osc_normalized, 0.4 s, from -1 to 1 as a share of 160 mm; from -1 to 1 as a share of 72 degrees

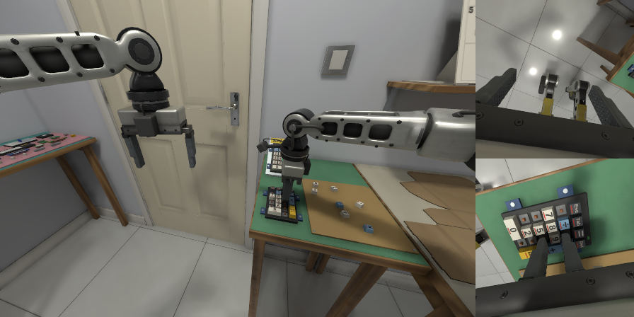R 496 -145 38, 0 0 -100, 97 -24 0, 22. L 447 164 172, 0 0 -100, 0 -100 0, 110. Base. Camera 131 0 354, 88 0 -48, 0 -100 0

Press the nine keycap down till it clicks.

[0.000, 0.000, 0.000, 0.000, 0.000, 0.000, 0.99, 0.000, 0.000, 0.000, 0.000, 0.000, 0.000, -1.00, 0.000, 0.000, 0.000]
